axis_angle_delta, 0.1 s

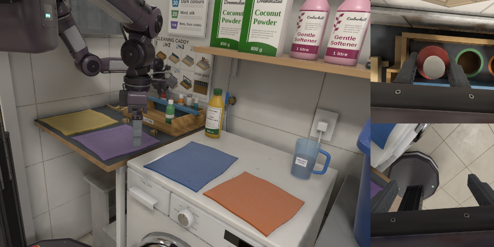R 384 -222 1044, 0 0 -100, 0 -100 0, 110. L 557 556 936, 29 24 -93, 63 -77 0, 44. Base. Camera 367 -879 1321, 21 91 -35, 98 -19 8

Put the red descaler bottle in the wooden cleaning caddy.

right position: 0.0 0.0 0.0
left position: 0.0 0.0 -0.1; rotation: -0.82 -0.57 0.10 0.1; gripper: 5.9
base: 0.0 0.0 0.0
